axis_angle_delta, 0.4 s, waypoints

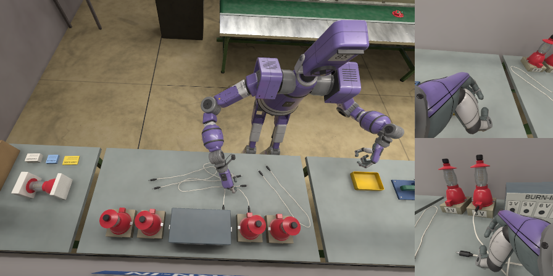R 482 -289 57, -1 59 -81, 100 -1 -3, 11, tips 17 29 106, 17 66 108, 6 44 74, -10 40 66. L 341 369 173, -8 -61 -79, -94 -21 25, 11, tips 17 -28 106, 17 -65 108, 6 -43 75, -10 -40 66. Base. Camera 832 -479 1254, -48 1 -88, -4 100 3

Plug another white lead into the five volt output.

right position: -0.4 1.0 -1.8; rotation: -0.14 -0.24 0.96 6.7; gripper: 1.1; thumb: 0.0 0.0 0.0; index: 0.0 0.0 0.0; middle: 0.0 0.0 0.0; ring: 0.0 0.0 0.0
left position: 0.0 0.0 0.0; gripper: 1.1; thumb: 0.0 0.0 0.0; index: 0.0 0.0 -0.1; middle: 0.0 0.0 0.0; ring: 0.0 0.0 0.0
